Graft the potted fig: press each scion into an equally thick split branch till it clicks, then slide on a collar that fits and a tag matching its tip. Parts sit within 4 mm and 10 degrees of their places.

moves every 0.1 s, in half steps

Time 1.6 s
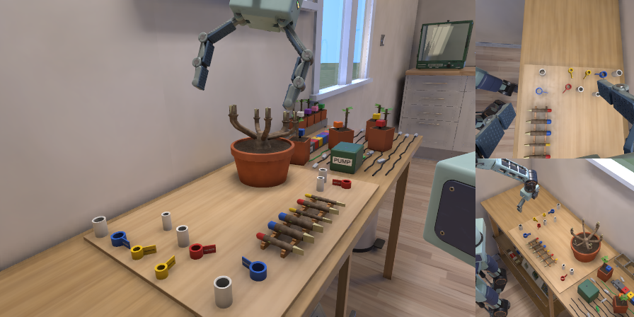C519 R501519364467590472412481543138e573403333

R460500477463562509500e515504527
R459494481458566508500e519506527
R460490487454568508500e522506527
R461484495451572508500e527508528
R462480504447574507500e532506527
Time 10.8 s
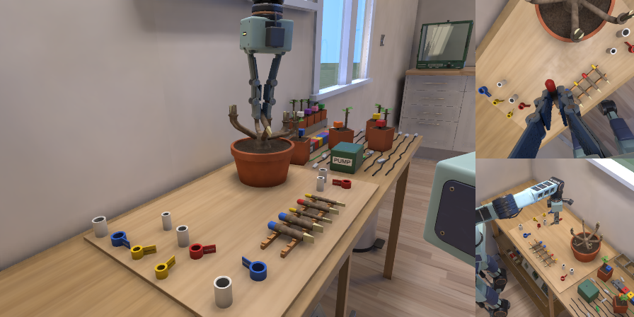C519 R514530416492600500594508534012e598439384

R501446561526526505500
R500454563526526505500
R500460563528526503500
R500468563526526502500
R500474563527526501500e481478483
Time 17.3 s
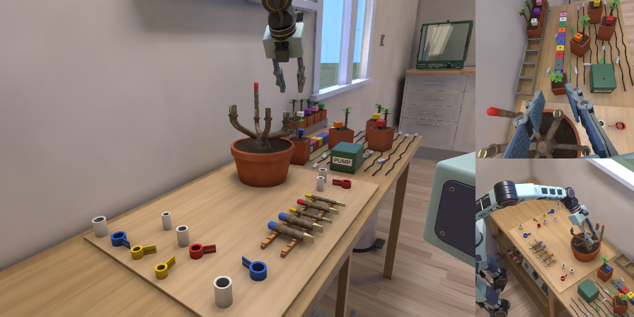C519 R543527472521578559594500466040e587433379

R562568465488486503500e562498497
R556574462489486502500
R546578460490484503500
R537582458490484503500
R528586456490484503500
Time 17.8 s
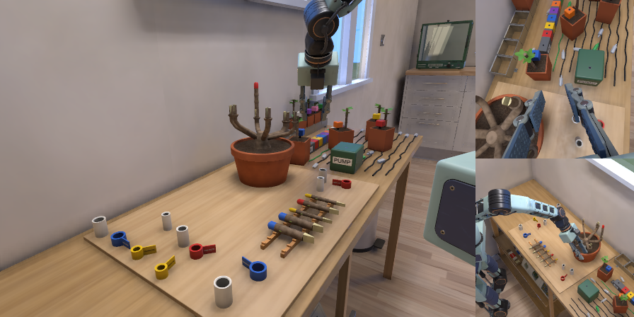C519 R557547462511583554598500480040e600433379

R521590453492484501500
R512592451493482500500e524536521
R508590453493484500500e526544525
R506576459494486501500
R503556470496490502500
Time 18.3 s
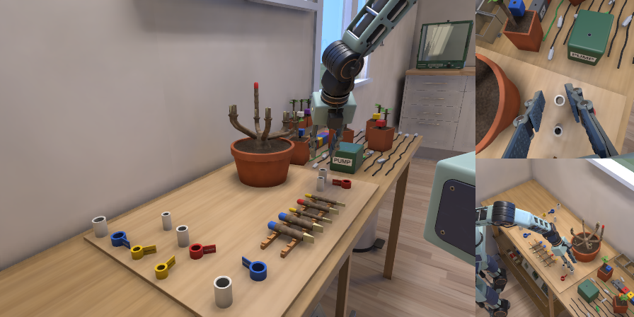C519 R560571450503587550600499495040e606443385

R502532481497494500500
hold
hold
hold
R500516503
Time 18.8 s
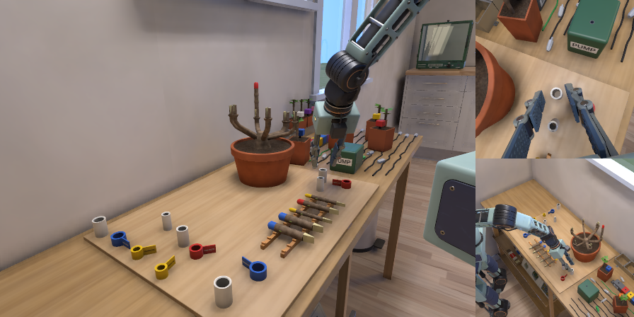C519 R560575447501587549600499498040e607445386

R502534504
R502542501
R501536498
R500528500
R500520500
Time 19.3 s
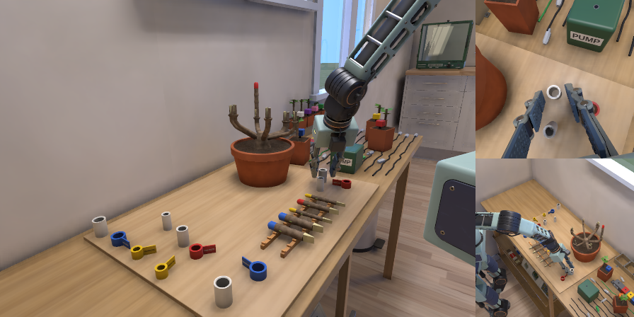C519 R561584448501587549600499498040e607453390

R500510500
hold
hold
R500500500500500500480
hold
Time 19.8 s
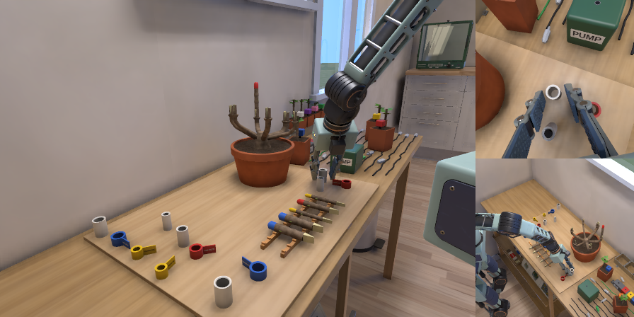C519 R561585448502587549600499498034e607454390

hold
hold
hold
hold
R498464503
R494426508
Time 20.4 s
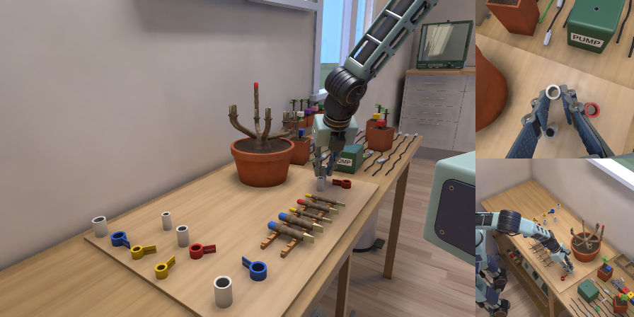C519 R560580448501587549600500498022e607452389

R489402514
R485400519e487428457
R483398525500498500500e490436457
R481396525e492442458
R478400526e494454465
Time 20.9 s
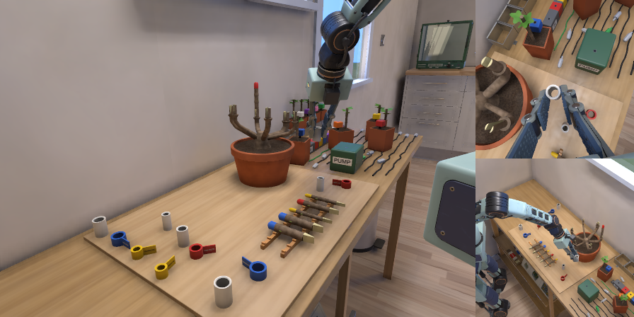C519 R556552454501587549600500499022e604433378

R472404527500498500500e496466472
R461412528e493480482
R453416529500498500500
R441424531500496500500
R435430533500496500500
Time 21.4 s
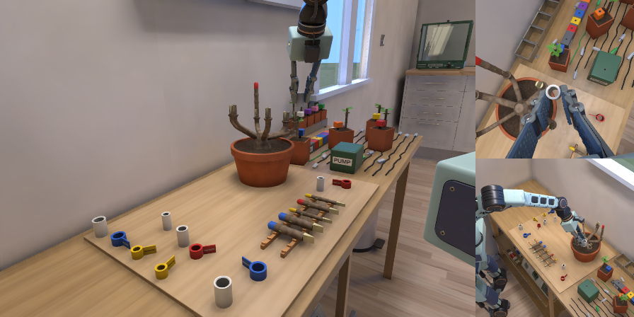C519 R543529461499587549600500502022e601427374

R426436534500496500500
R418440535500494500500
R413444534502494501500
R416446534503494500500
R430456529
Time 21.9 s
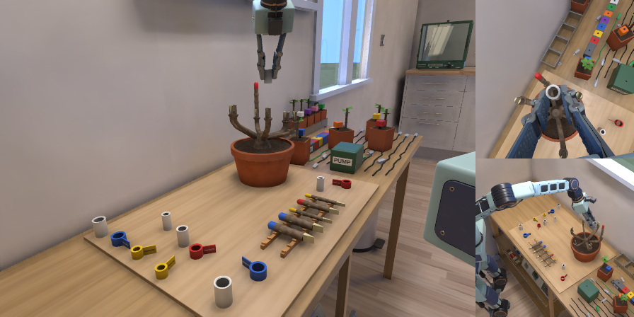C519 R521513470497587549600499507022e589432379

R446466522502498501500
R473482512502498501500
hold
hold
hold
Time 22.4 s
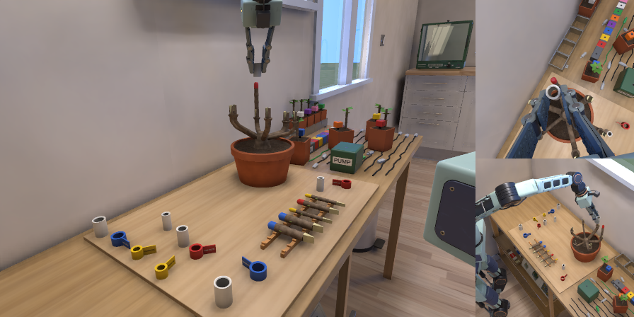C519 R516510473497587549600500507022e584435381

R497506523
R497510543
R497518543
R500518530
R499520514
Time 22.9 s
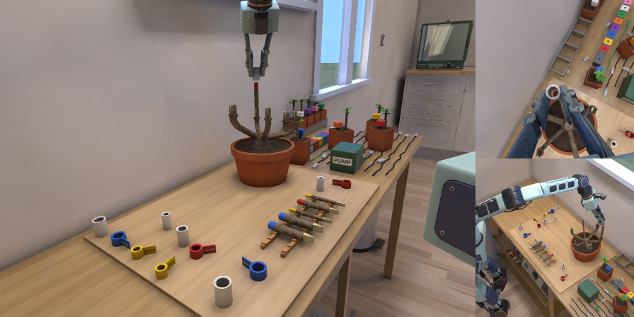C519 R516514481497587549600500508022e580442385

R499526504
R500540500
R500554500
R500566500
R500572500
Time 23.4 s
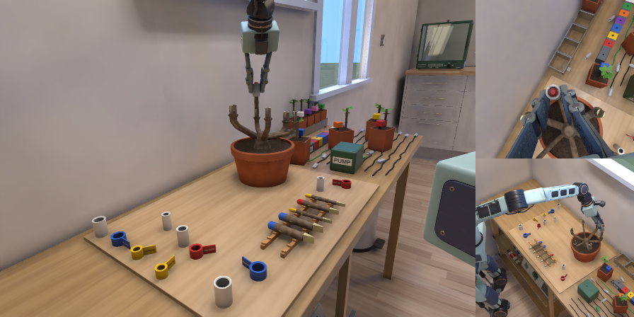C519 R516528481497587549600500507022e580445388

R500574500
R498568499
R500554500
R500538500500500500515
R500518500
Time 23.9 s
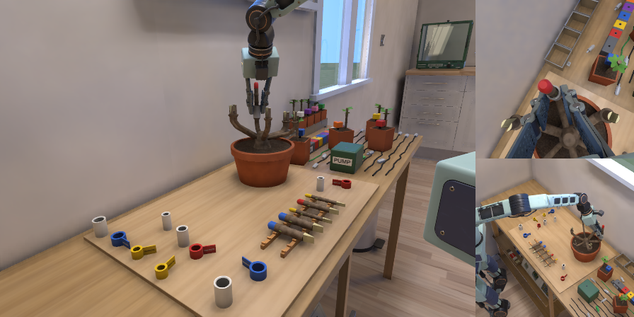C519 R516542481497587549600500507028e579452391

hold
hold
hold
hold
R508472486500496500500e522478491
R518444473502492501506e540454480
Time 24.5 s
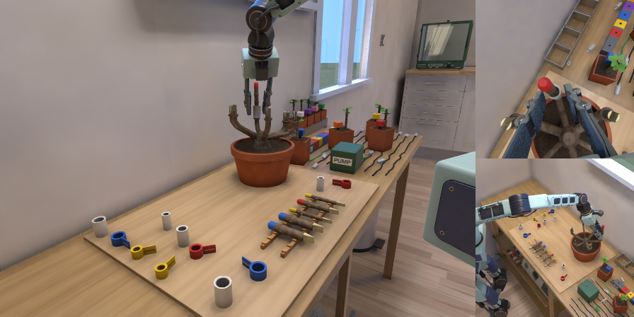C519 R516541480496587549600500509037e580450390

R535436467504488501500e557440471
R547450465504482501500
R561464466507474500500
R572472465509468502500
R575482461508470503500
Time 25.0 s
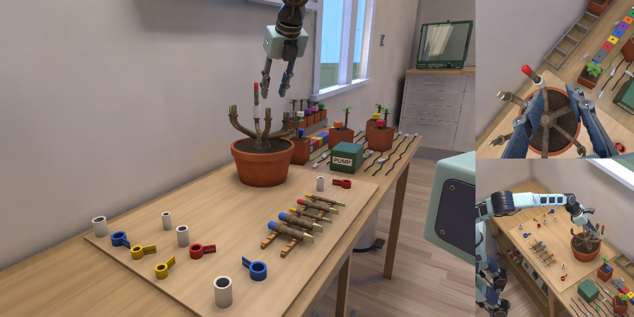C519 R530528471485583553596499528043e600434380

R572494462508474503500
R566512463506480502500
R563528460506486502500
R558544461505494504500e527484471
R554558458503500502500e521494483
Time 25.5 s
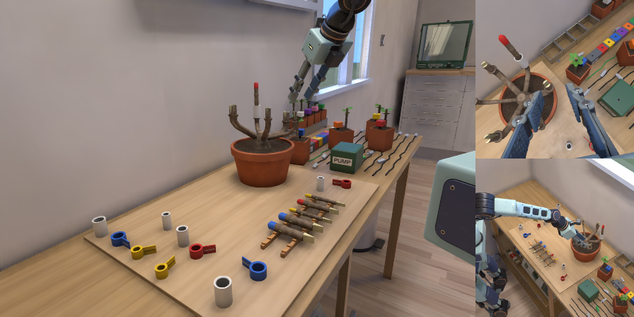C519 R546530462475579555590499543043e615427369

R550570460503504502500e536516500
R546574460503506502500e565548514
R546578460504506501500e588574517
R548578461504508501500e590588514
R548578461504508501500
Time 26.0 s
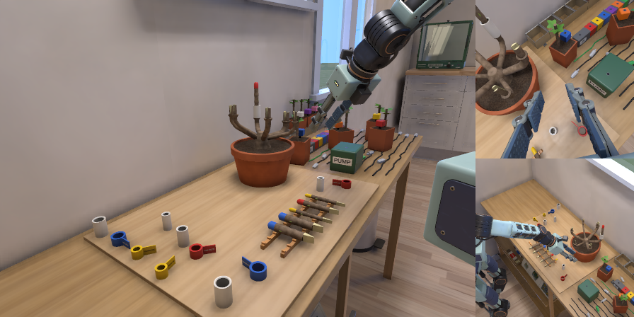C519 R561552449476577560593499538043e633441371

R548578461506508502500
R546580460506508502500
R547580458504508501500
R540568465504506501500
R531552473503504502500
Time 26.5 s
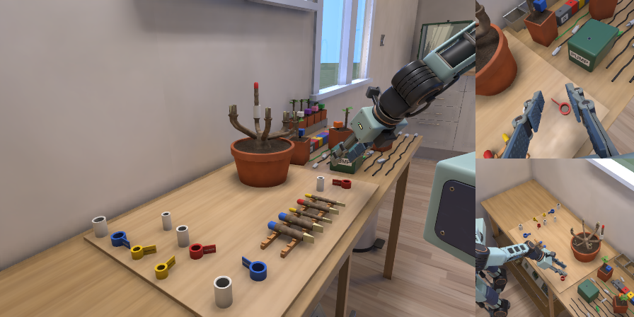C519 R572571440479574564595499532043e652466369

R519532485
hold
hold
hold
R500516500
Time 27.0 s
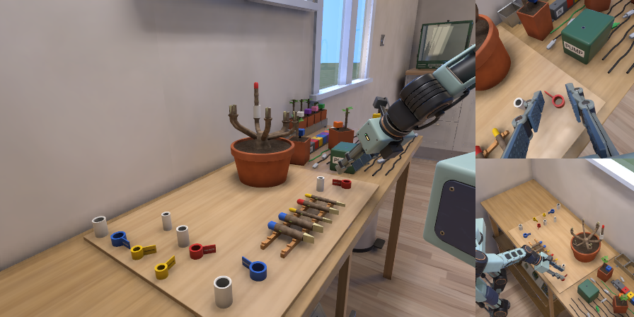C519 R576577437479573565595500530043e655471367

R500534497
R498540499
R500538500
R500530500
R500520500
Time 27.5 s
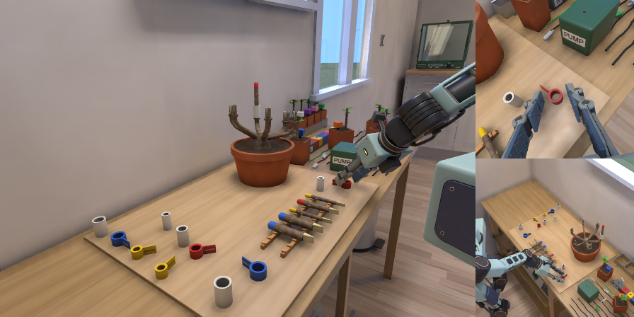C519 R576586437479573565595500530043e655480369

R501510498
hold
R500500500
R500500500500502500479
hold
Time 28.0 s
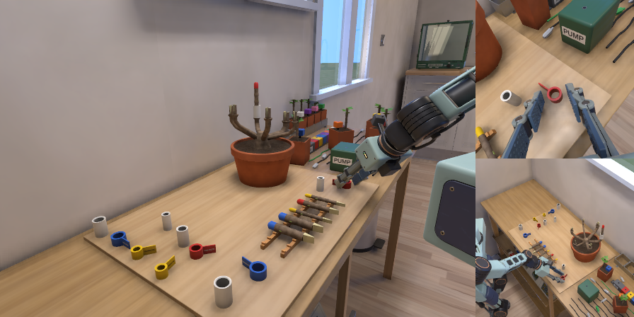C519 R576587437480573566595500530041e655482369

R498500499500500500500
hold
hold
hold
R494468505500502500497
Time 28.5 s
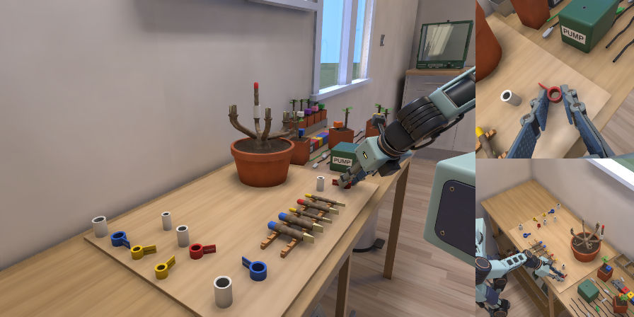C519 R576587437480573565596500530025e655482369

R485434513
R473418522500506500500
R463418532500508500500
R455418539500510500500
R453416542500512500500
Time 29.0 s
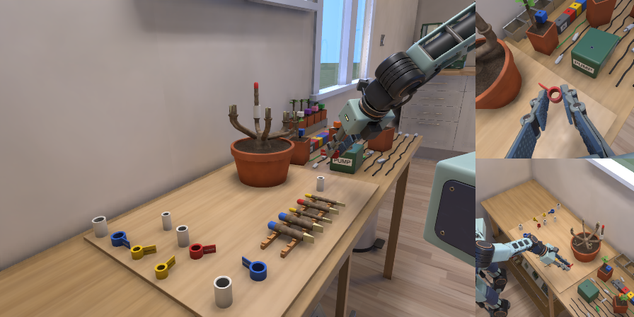C519 R566565445484573567597500523025e646464374

R451416541500512500500e443436519
R451414541501510498500e443440515
R451414541501510498500e444442510
R451416541500510500500
R453418542500512500500
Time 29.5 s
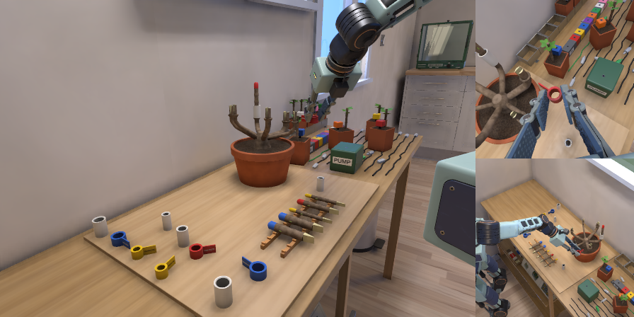C519 R553542455491573568599500513025e630447377

R452418544502512501500
R449426544502514501500e442476513
R448432546500516500500e437488520
R444440548500518500500e429496527
R438444551503520500500e420504529
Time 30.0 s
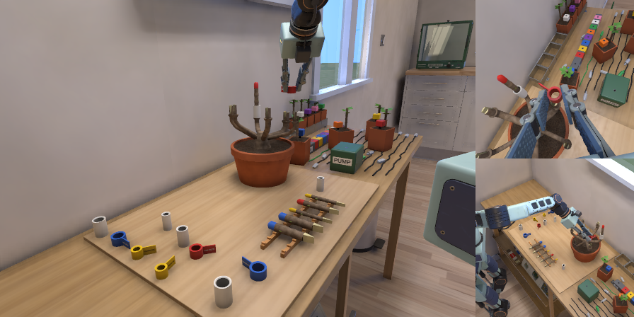C519 R539523468501573568600500498025e613441381

R437452553503524500500e409514534
R435458556502526501500e399524534
R432466559502528501500e387534532
R432474559503530500500e378546528
R441482551503526500500
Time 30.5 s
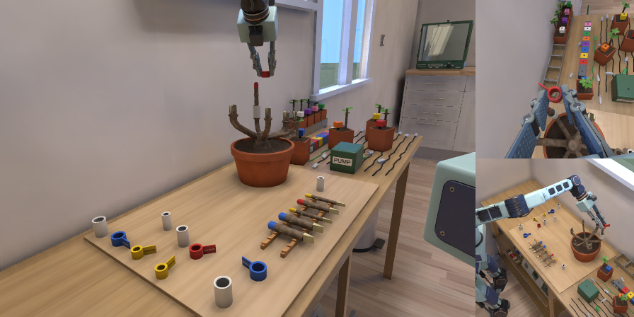C519 R521513483519573565596500473024e584449390

R456490537503520500500
R479494521503510500500
hold
hold
hold
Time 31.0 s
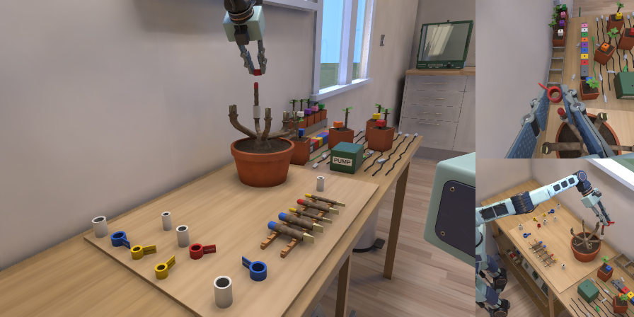C519 R516512486523573565594500466024e572454391

R495508484
R491514468
R492518471
R495520484
R498524493
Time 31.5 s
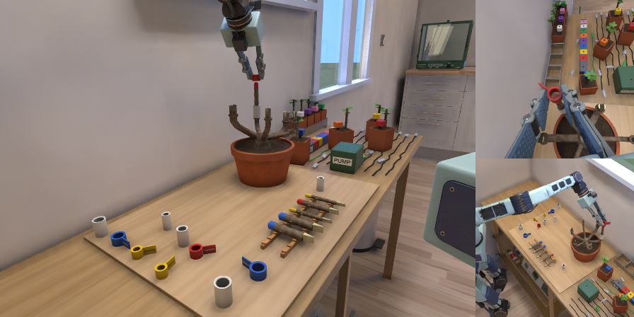C519 R515516481523572565594500466024e573453390

R498528499
R500540500
R500552500497500500500
R500556500
R500556500500500500500
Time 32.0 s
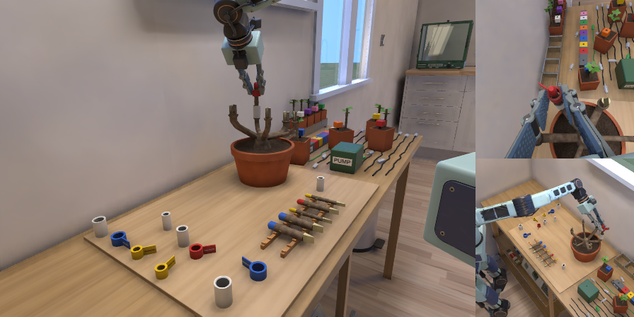C519 R515527481523573564594500466024e572458392

R500546500
R498532499500500500514
R500516500
hold
R500500500
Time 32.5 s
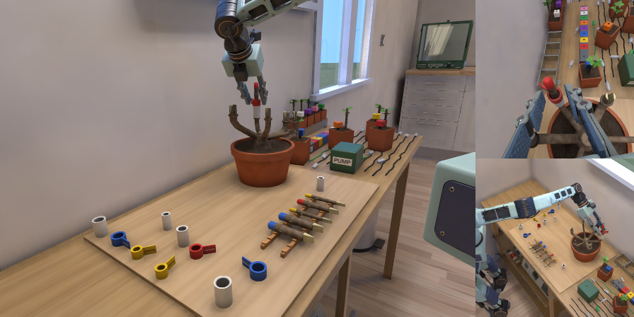C519 R515535481523573564594500466039e572461393

hold
hold
R497474480499498502500
R494452458496494502490
R499450442492488504500e547452488
R504470435488482506500e563458490
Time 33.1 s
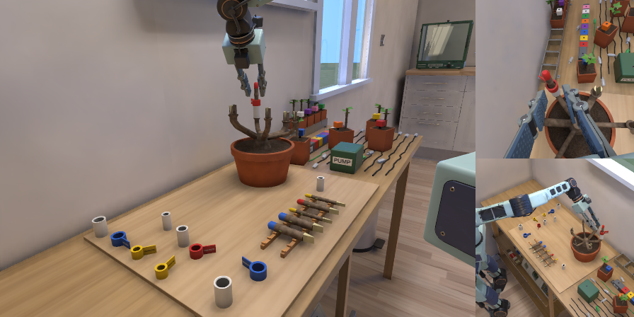C519 R514526471517576563596501473029e577454391

R511484433484478508500e575462487
R514492425481474508500
R515498424480472507500
R515498424478472506500
R515498424476472505500
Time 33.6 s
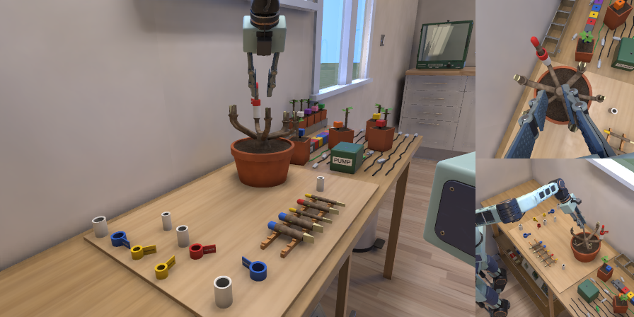C519 R518525451498586551600504496029e598444387

R515498424476472505500e569496485
R515500424478470503500e567504488
R517502422478470503500e560508488
R514506425476470502500e552514492
R513510430477472500500e542522497
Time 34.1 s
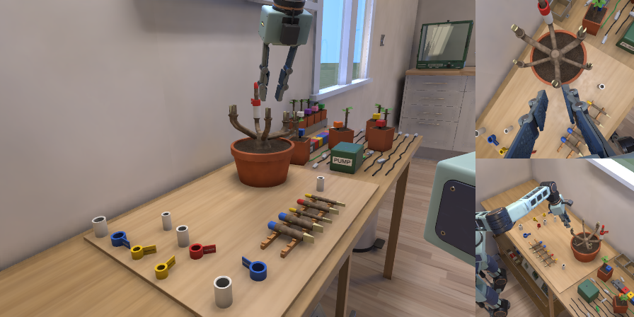C519 R522525431485594531597508522029e614444383

R514518435476472499500
R514526435475472496500
R512530441475472496500
R512538444475472496500
R512544449476474495500
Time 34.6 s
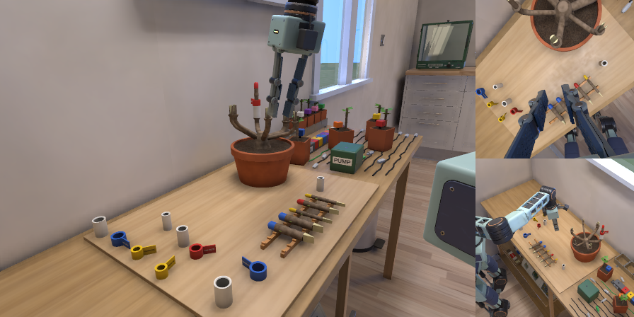C519 R525532416482598509590512542029e621452385

R510552450476474492500e497548523
R510560454476474492500
R509566462476474492500
R508572463477474490500
R507576465478474489500
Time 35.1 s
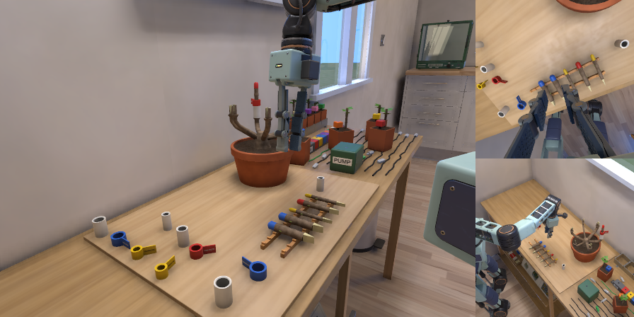C519 R528548404491598484578517560029e617465391

R508578466478476489500e465558526
R509578469478476489500e461566525
R509580469480474487500
R509578469481474485500
R508566473484478488500
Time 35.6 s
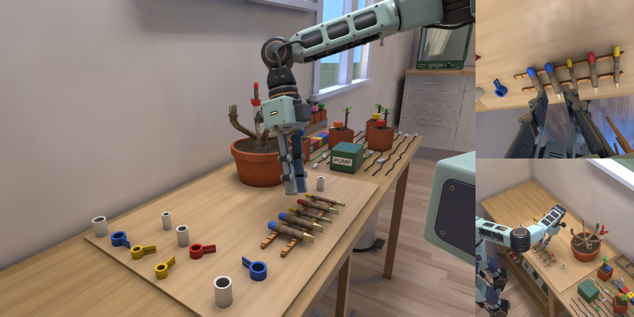C519 R531572395511592463563523574029e605481397

R506548482489484492500
R504526491495492494500
hold
hold
R500498500
